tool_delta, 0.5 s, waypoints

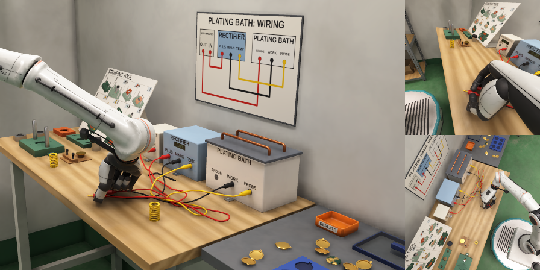R -282 523 1224, -43 90 2, 3 -1 100, 0, tips 22 53 154, 27 79 157, 9 63 91, -14 61 81, -31 59 73. Base. Camera 1323, 1 26 97, 100 -2 0

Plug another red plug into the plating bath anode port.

R500500502500500500501t506525486i505476484m500501499r500500500l501500500 B500500500
